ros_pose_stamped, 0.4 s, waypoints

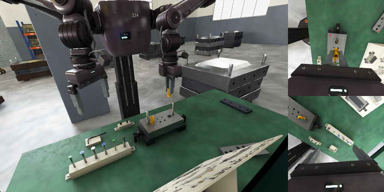R 464 -282 272, 0 0 -100, 64 -77 0, 110. L 436 47 220, 0 0 -100, 100 1 0, 19. Base. Camera 899 -289 481, -82 36 -45, 43 90 -7
right_pose: {position: {x: 0.4641, y: -0.2821, z: 0.2721}, orientation: {x: -0.940, y: -0.341, z: 0.001, w: 0.001}}
right_gripper: {position: 0.1100}
left_pose: {position: {x: 0.4365, y: 0.0466, z: 0.2198}, orientation: {x: -0.705, y: -0.709, z: 0.000, w: 0.001}}
left_gripper: {position: 0.0187}
base: {forward: 0.0000, left: 0.0000, turn_left: 0.000}

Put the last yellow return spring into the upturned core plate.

right_pose: {position: {x: 0.4643, y: -0.2816, z: 0.2722}, orientation: {x: -0.940, y: -0.342, z: 0.002, w: 0.000}}
left_pose: {position: {x: 0.4399, y: 0.0436, z: 0.1558}, orientation: {x: -0.705, y: -0.709, z: 0.000, w: -0.001}}
left_gripper: {position: 0.0000}
base: {forward: 0.0001, left: 0.0000, turn_left: 0.000}
